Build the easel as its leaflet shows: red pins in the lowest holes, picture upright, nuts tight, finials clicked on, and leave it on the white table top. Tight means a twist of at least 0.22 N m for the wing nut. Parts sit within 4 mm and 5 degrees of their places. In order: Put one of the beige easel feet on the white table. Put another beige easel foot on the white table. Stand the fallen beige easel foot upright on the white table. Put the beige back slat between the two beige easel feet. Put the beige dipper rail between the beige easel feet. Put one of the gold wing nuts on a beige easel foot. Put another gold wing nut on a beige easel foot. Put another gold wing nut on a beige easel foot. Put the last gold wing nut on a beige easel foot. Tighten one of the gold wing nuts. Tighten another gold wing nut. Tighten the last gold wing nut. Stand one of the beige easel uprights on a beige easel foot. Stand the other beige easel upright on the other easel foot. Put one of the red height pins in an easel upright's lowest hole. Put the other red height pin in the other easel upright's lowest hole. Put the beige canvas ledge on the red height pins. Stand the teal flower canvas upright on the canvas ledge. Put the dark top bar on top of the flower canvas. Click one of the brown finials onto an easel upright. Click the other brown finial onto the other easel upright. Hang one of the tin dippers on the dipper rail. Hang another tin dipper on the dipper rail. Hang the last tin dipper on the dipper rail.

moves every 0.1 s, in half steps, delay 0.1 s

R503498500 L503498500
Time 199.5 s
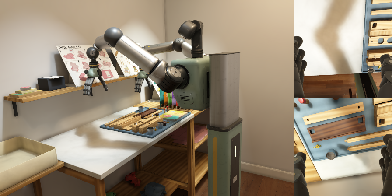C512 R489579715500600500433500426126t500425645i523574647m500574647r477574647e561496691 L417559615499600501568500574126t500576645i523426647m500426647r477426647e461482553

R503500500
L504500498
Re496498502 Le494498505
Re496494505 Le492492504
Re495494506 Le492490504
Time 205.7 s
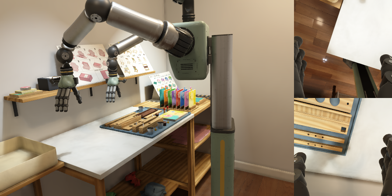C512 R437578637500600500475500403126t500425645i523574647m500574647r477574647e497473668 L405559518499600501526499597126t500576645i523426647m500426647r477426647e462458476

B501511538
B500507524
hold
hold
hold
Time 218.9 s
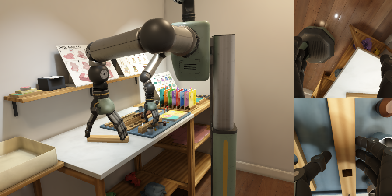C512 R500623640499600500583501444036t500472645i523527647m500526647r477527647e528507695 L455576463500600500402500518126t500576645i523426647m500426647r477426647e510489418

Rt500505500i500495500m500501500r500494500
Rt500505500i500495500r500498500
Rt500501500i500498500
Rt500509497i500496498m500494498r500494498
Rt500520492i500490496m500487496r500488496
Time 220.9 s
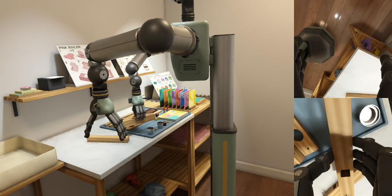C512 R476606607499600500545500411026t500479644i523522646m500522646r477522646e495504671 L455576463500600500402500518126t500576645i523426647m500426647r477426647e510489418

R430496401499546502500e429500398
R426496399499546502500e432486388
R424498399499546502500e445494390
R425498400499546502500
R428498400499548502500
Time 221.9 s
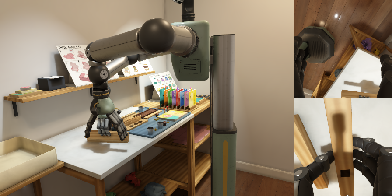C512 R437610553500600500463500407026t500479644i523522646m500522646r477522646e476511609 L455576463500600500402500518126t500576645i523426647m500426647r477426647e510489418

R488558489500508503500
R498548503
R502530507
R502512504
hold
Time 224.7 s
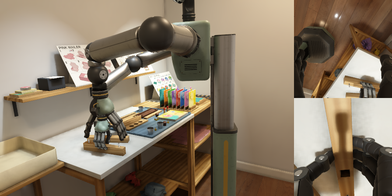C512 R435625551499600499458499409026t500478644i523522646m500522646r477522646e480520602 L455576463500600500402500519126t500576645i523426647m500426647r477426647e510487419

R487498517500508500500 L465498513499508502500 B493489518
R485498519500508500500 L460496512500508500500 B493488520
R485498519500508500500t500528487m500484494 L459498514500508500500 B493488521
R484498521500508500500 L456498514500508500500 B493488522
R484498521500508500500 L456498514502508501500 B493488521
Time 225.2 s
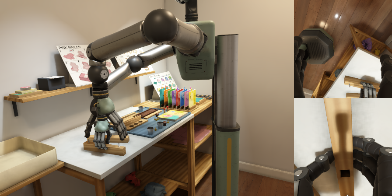C512 R435625551500600499458499409026t500478644i523522646m500522646r477522646e481520601 L455576463501600500402501519126t500576645i523426647m500426647r477426647e513482425

R485498519499508502500 L460498512500508503500e462480524 B493489520
R488498516499506502500 L466498512499508502500 B494490518
R491498516500506500500 L470496510500506500500 B495491515
R493498512 L476498509500504500500 B495493512
R494498511502504501500 L484498505500504500500 B496495509
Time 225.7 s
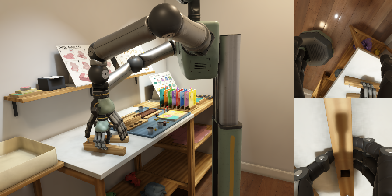C512 R436625551499600498459498409026t500478644i523522646m500522646r477522646e482520600 L455575463500600500402500519126t500576645i523426647m500426647r477426647e517477432

L493498502 B498497505
L499498502
hold
hold
hold
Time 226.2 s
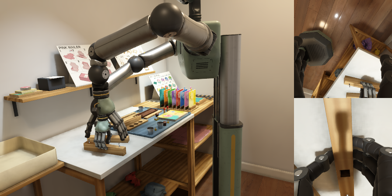C512 R436625551499600499459499409026t500478644i523522646m500522646r477522646e483520599 L455576463500600500402500519126t500576645i523426647m500426647r477426647e518477434

hold
R505496504
hold
R503496502
hold
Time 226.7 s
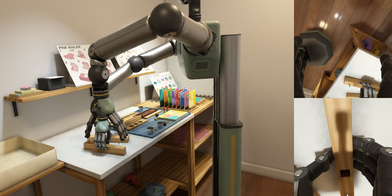C512 R436625551499600499459499409026t500478644i523522646m500522646r477522646e483520600 L456576463500600500402500519126t500576645i523426647m500426647r477426647e518477434

Rt500520492i500488496m500489496r500487496 L502498507500498500500t500498500i500502500m500502500r500502500
Rt500506498i500496499m500497499r500496499 L500504523500492500500t500494500i500506500m500506500r500506500
Rt500499500i500501500m500501500r500501500 L498510542500486500500t500491500i500509500m500509500r500509500
L498512552500482500500t500490500i500510500m500510500r500510500
Ri500501500r500501500 L499512554499482502500t500490500i500510500m500510500r500510500
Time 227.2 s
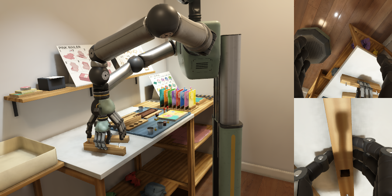C512 R436625551499600499459499409029t500476644i523523646m500523646r477524647e483520600 L455577469500600500401500511116t500568645i523434647m500434647r477434647e516477436

Rt500500499m500501500 L499512554499482502500t500492500i500510500m500510500r500510500
R505498504t500497500i500503500m500503500r500503500 L499512554500480500500t500494500i500510500m500510500r500510500
Rt500492500i500508500m500508500r500507500 L497512553500480500500t500494500i500511500m500511500r500511500
Rt500488501i500510500m500510501r500510500 L497514553500482500500t500493500i500511500m500511500r500511500
Rt500488501i500510500m500511501r500510500 L499512554500482500500t500492499i500511500m500511500r500511500e464500530
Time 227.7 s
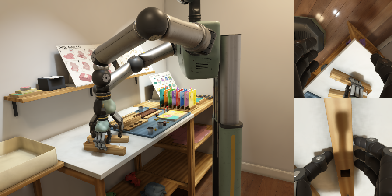C512 R436625551499600499459499409043t500470644i523530647m500530646r477530647e483520600 L453582485500600500400500491087t500557646i523452647m500452647r477452647e505479442

R503492502m500506500 L499512554500480500500t500492499i500510500m500510500r500510500
R503472502 L497512553500480500500t500491500i500505500m500505500r500505500
R504452508m500501500 L498514552500482500500t500491500i500504500m500504500r500504500
R506430525494498501500 L499512554500482500500t500490500
R509416547489494502500 L499512554499480502500t500498500i500503500m500503500r500503500
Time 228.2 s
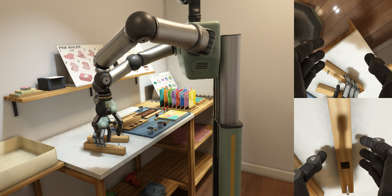C512 R436616552499600498459497409057t500462645i523536647m500537647r477537647e479515609 L452586499501600500404501473066t500545645i523461647m500461647r477461647e497480451

R509408567483492502500 L498512556499480502500t500487499i500509499m500509499r500509499
R513410578480492503500e491458647 L498512556500482500500t500498500i500500499m500500499r500500499
R514412587478490503500 L497512553502482501500t500496500i500500499m500500499r500500499
R516422591478488503500 L498512552502482501500t500501500i500496500m500496500r500496500
R515430599476488505500 L498514556500480500500
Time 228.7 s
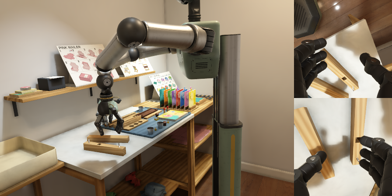C512 R439592573496598479468479408057t500462645i523536647m500537647r477537647e478505650 L451590513500600500410500456057t500539645i523464646m500464646r477464646e489484460

R515438605474488505500 L497516563499478502500e466514552
R516450611472488507500 L496520575499474502500e463516562
R518458615472488507500 L494522586500468500500
R519468617471488508500 L494526601500464500500
R517482616473488509500 L493530611499460502500
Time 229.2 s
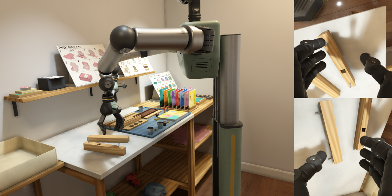C512 R442579600493590457479457412057t500462645i523536647m500537647r477537647e494503682 L449595532500600500423500436059t500539645i523462646m500462646r477462646e481488472

R516500611474488511500e590500576 L492532620499458502500
R515514602476490509500 L491534621502456501500
R512520583480492507500 L490534618502456501500e485542615
R511520561485494506500 L491534617500456503500e494538624
R507514540489496504500 L492534612500458503500
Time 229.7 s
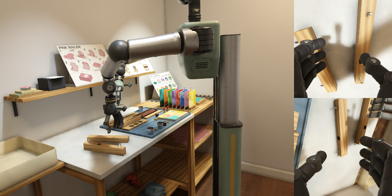C512 R446582628491577437492436423057t500462645i523536647m500537647r477537647e520504703 L446606569500600499458500409059t500539645i523462646m500462646r477462646e473501508

R506508525492498504500 L492534602502462501500
R504502511 L495540579502470501500
L498544552500480503500
L499538524500490503500
L500528507
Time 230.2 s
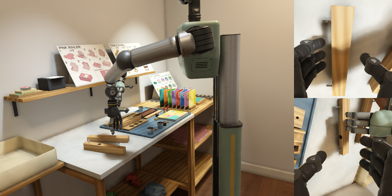C512 R446583632490574434494433426057t500462645i523536647m500537647r477537647e522504704 L445617588500600499482499402059t500539645i523462646m500462646r477462646e478512531

hold
L502502497500500500500
hold
hold
hold
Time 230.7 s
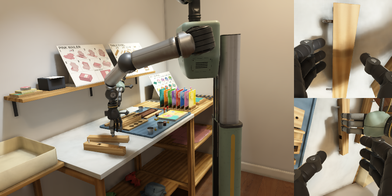C512 R446583632490574434494433426057t500462645i523536647m500537647r477537647e522504704 L445619588500600499482499402059t500539645i523462646m500462646r477462646e478513532

hold
R502498494
R502500491 L502498494
hold
hold
hold
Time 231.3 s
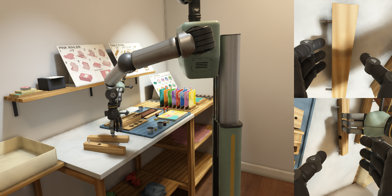C512 R446583631490574434494433426057t500462645i523536647m500537647r477537647e522504704 L445619588500600499482499402059t500539645i523462646m500462646r477462646e478513531

L500512500502500501500
L498528503
L499534502
L500532500500500503500
L501528498
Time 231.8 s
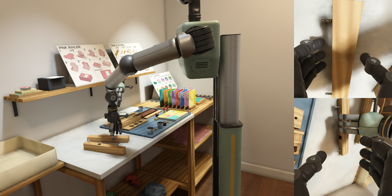C512 R446583631490574434494433426057t500462645i523536647m500537647r477537647e522504704 L444624589499600500482500402059t500539645i523462646m500462646r477462646e480517534

L501518498
L502508497
hold
hold
hold
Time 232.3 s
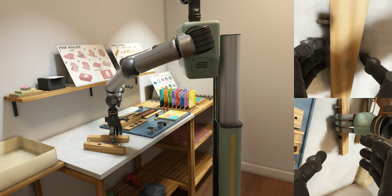C512 R446583631490574434494433426057t500462645i523536647m500537647r477537647e522504704 L443629589498600500482500402058t500539645i523463646m500463646r477463646e482520535

Lt500496499i500503500m500503500r500503500
Lt500495499i500505500m500505500r500505500
Lt500495500
Lt500495500i500505500m500505500r500505500
Lt500496500i500505500m500505500r500505500
Lt500496500
Lt500496500i500504500m500504500r500504500
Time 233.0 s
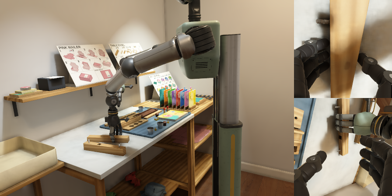C512 R446583631490574434494433426057t500462645i523536647m500537647r477537647e522504704 L443629589498600500482500402046t500533645i523469646m500469646r477469646e481520535

Lt500496500i500505500m500505500r500505500
Lt500496500
Lt500501500i500504500m500504500r500504500
Lt500494499i500502500m500502500r500502500
Lt500482495i500508498m500508498r500508498
Lt500470489i500513496m500513496r500513496
Lt500469487i500516495m500516495r500516495
Lt500469487i500517495m500517495r500517495
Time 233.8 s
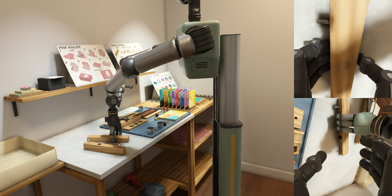C512 R446583631490574434494433426057t500462645i523536647m500537647r477537647e522504704 L443629589498600500482500402036t500528644i523474646m500474646r477474646e481520535

Li500518495
L504486498
L504466498
L502444497
L502426494503500500500
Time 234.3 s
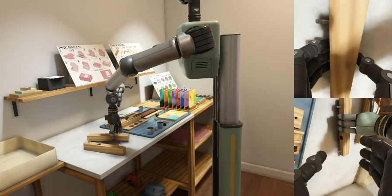C512 R446583631490574434494433426057t500462645i523536647m500537647r477537647e522504704 L444623589498600500482500402036t500528644i523474646m500474646r477474646e479516532

L502428484514498498500e473458434
L502444464532496497500e472466373
R500496490 L504456448546496495500e486488331
R491496468 L506456439558496494500e510508309
R481498445 L507460438560496493500e535522315
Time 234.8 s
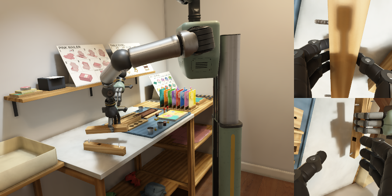C512 R445583628490574434494433426057t500462645i523536647m500537647r477537647e520505703 L444608580501595532485531406036t500528644i523474646m500474646r477474646e476510496

R469498421 L505464441558496494500
R461498402 L504468448553498493500
R457500389 L503472457546498495500
R453498384500500500500e421516429 L503478467535498497500
R455498385e423512423 L504484475524498498500
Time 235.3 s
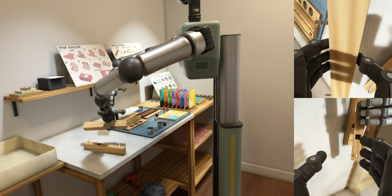C512 R434583602491575434494433426057t500462645i523536647m500537647r477537647e503510689 L445599568505572569490569429036t500528644i523474646m500474646r477474646e489517465

R459500393e431510422 L503490482516498499500
R471512413
R481520435
R492524458
R498518476
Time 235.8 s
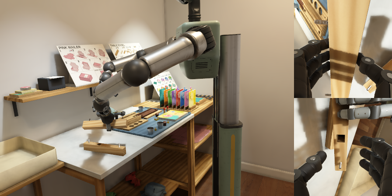C512 R426587580491575434494433426057t500462645i523536647m500537647r477537647e491514674 L445598566504567574491574434036t500528644i523474646m500474646r477474646e491518462

R501510488 L503496500502500501500
L503496500
hold
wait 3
R503498502 L503498502
R502498504 L502498504
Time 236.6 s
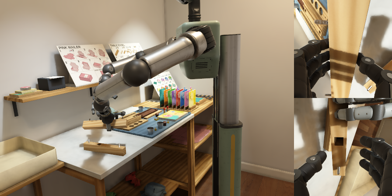C512 R426589578491574434494433426057t500462645i523536647m500537647r477537647e490515672 L445598566504566575491575434036t500528644i523474646m500474646r477474646e491518462

hold
L502498501
hold
hold
R505514496498506493500t500504500i500497500m500496500r500496500
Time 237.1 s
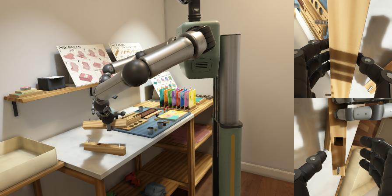C512 R426589579491574434494433426057t500462645i523536647m500537647r477537647e490515673 L445599566504566575491575434036t500528644i523474646m500474646r477474646e491518462

R506530489496512489500t500505500i500495500m500495500r500495500
R503538480494510491500t500505500i500495500m500495500r500495500
R499536474496506495500t500505500i500495500m500495500r500495500
R500526477t500505500i500495500m500495500r500495500
R502516484t500506500i500495500m500495500r500495500
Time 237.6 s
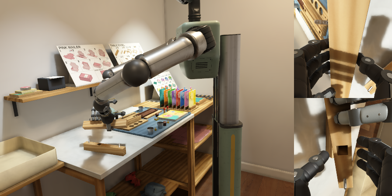C512 R426598574491573432484432429045t500468645i523530647m500530647r477530647e489521668 L445599566504566575491575434036t500528644i523474646m500474646r477474646e491519462

R503506492t500506500i500495500m500494500r500494500
Rt500506500i500495500m500494500r500494500
Rt500506500i500495500m500494500r500494500
Rt500506500i500495500m500494500r500494500
Rt500503500i500495500m500494500r500494500
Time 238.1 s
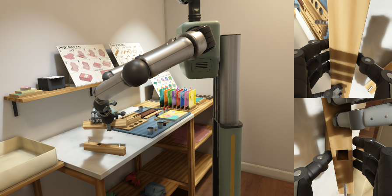C512 R426599573491573432484432429030t500475645i523523647m500523647r477523647e489521667 L445598567504566575491575434036t500528644i523474646m500474646r477474646e491518462

Rt500501500i500495500m500499500r500499500
Rt500509497i500497499m500496498r500496498
Rt500521492i500492497m500490496r500490496
Rt500531485i500486494m500484494r500484494
Rt500532484i500484494m500483494r500483494
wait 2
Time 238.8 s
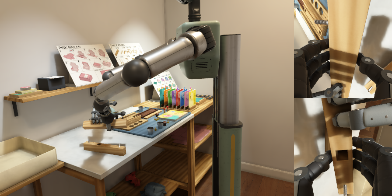C512 R426599573491573432484432429026t500477645i523521646m500521646r477521646e489521667 L445598567504566575491575434036t500528644i523474646m500474646r477474646e491518462

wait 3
L503498500t500484496i500509498m500509498r500509498
Lt500501500i500501500m500501500r500501500
Li500499500m500499500r500499500
R503498500
L503498500498500499500t500499500i500499500m500499500r500499500
Lt500500499i500499500m500499500r500499500
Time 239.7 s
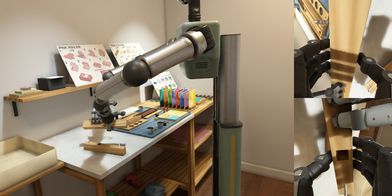C512 R426599573491573432484432429026t500477645i523521646m500521646r477521646e489522667 L445598566504566575491575434040t500531645i523473647m500473647r477473647e491519462

Lt500504500i500495500m500495500r500495500
Lt500509500i500491500m500491500r500491500
Lt500513500i500489500m500489500r500489500
Lt500509500i500491500m500491500r500491500
Li500494500m500494500r500494500
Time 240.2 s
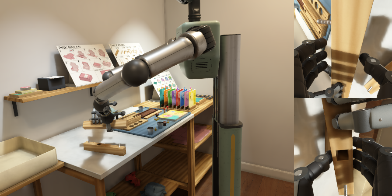C512 R426599573491573432484432428026t500477644i523521646m500521646r477521646e489522667 L445598566505567574491574434061t500541645i523462647m500462647r477462647e491518462

hold
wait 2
L502490491
L501474473
R507502510504500498500 L498458453
R514512528510502497500 L499446439
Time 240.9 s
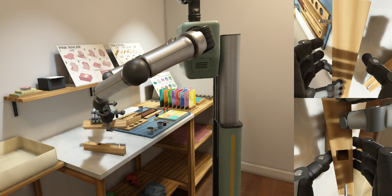C512 R426599573491573432484432429026t500477644i523521646m500521646r477521646e489522667 L444596564505567574491574434066t500543645i523459647m500459647r477459647e492517460

R526518545523506493500 L491436426491506506500
R545520557541510486500e487468500 L483432414475516516500
R555516567555516484500e478458489 L487436402466524522500e498412483
R560518573563518483500e473462472 L502446388462526524500e508414476
R558524569562518485500e472474458 L521460383463526519500
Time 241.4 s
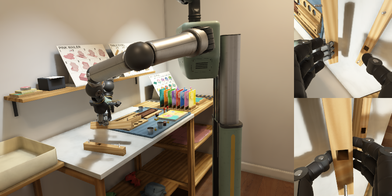C512 R436605588494593463471463412026t500477644i523521646m500521646r477521646e487514667 L441579539504580560474559424066t500543645i523459647m500459647r477459647e497496449

R554534561557516488500 L537472382465526516500
R539546548543512493500 L547480382466524515500
R522560527525508497500 L554486383469524511500
R510558510 L558490388471522508500
R505542504 L561494391471522508500e553478467
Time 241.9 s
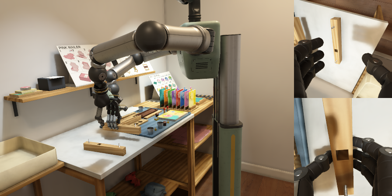C512 R445616601499600499459499409026t500478644i523521646m500521647r477521646e483515658 L451573509501594535452532418066t500543645i523459647m500459647r477459647e508488439

R503522502 L565498391472520507500
R503508502 L573502392475518503500
L575506399478516503500
R503496500501500498500t500530486i500483494 L573508405480516503500
L567510415483514502500
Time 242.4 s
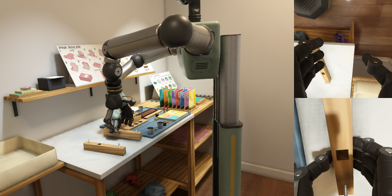C512 R445623601499600500459500409026t500478644i523521646m500521647r477521646e483519656 L470574476500599511435508424066t500543645i523459647m500459647r477459647e532488427

L555508428484510501500
L542504449487508500500
L528502466492506501500
L516500482
L508498493
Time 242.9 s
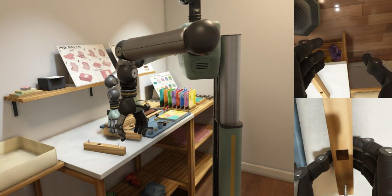C512 R445623601499600501459501409026t500477644i523521646m500521647r477521646e483519656 L482576460499600501429500429066t500543645i523459647m500459647r477459647e544492423

L504498501498500499500
hold
hold
hold
hold
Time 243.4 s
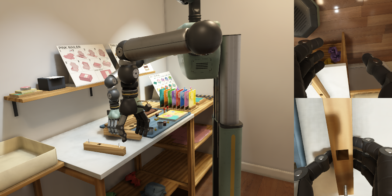C512 R445623601499600501459501409026t500477644i523521646m500521647r477521646e483519656 L482576460499600500429499429066t500543645i523459647m500459647r477459647e544492423

hold
L500496503
R502496504
hold
R502496501
R502498501
R502508501496500499500
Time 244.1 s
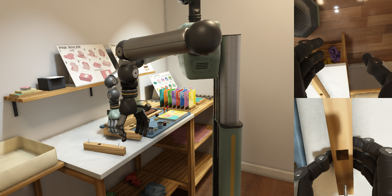C512 R445623601499600501459501409026t500477644i523521646m500521647r477521646e483519656 L482576460499600500429499429066t500543645i523459647m500459647r477459647e544492423

R502516501494498498500
R502516501494500498500 L503498502
R502512501
R503506502
hold
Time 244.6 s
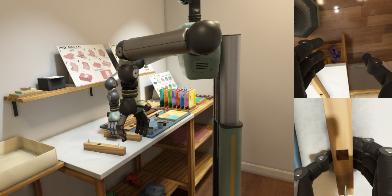C512 R445627601501600498459498409026t500477644i523521646m500521647r477521646e484521656 L482576460499600500429499429066t500543645i523459647m500459647r477459647e544492423

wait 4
Rt500516494i500491497m500491497r500491497
Rt500499500i500499500m500499500r500499500
Ri500501500m500501500r500501500
hold
Rt500501500i500501500m500501500r500501500
Rt500499500i500501500m500501500r500501500
